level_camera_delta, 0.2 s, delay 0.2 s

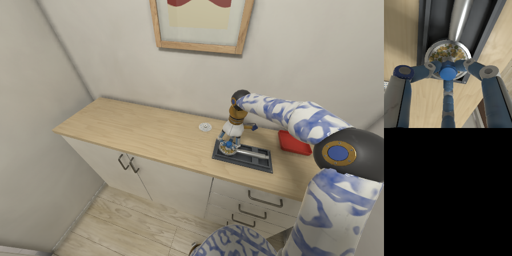R 183 534 442, 0 100 -1, -55 -1 -84, 26, tips 0 -21 145, 18 10 146, -18 11 146. Base. Camera 596, 0 69 72, 100 0 0

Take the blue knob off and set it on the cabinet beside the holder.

R501496500500461500486t500507497i489493494m510493495
